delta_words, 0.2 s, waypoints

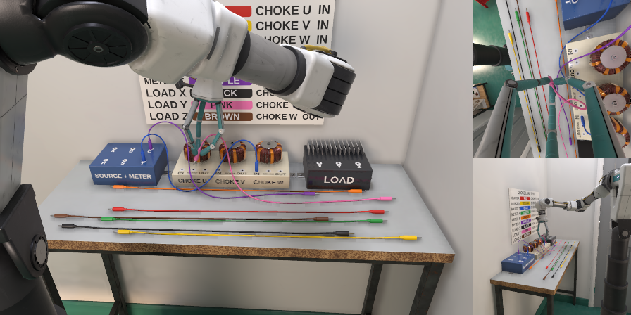R -117 472 866, -20 96 -17, 67 27 69, 6, tips 0 -11 199, 7 5 199, -7 5 199. Base. Camera 616, -2 50 87, 100 3 0

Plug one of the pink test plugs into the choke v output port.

R right 37 up 9 away 9 tipaway 5 ccw 9 tipright 4 close 6t500512496i486491494m514491494 B500500500
